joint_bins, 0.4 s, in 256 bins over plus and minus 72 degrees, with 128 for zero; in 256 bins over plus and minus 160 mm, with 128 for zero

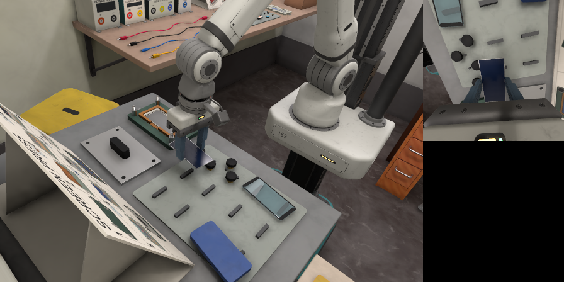R joints 15 23 112 0 45 83, 525 -124 67, 0 0 -100, 99 -14 0, 52. Torso joints 401. Camera 943 222 544, -63 -44 -63, -64 76 11

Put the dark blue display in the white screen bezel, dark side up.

146 126 129 128 130 105 112 128
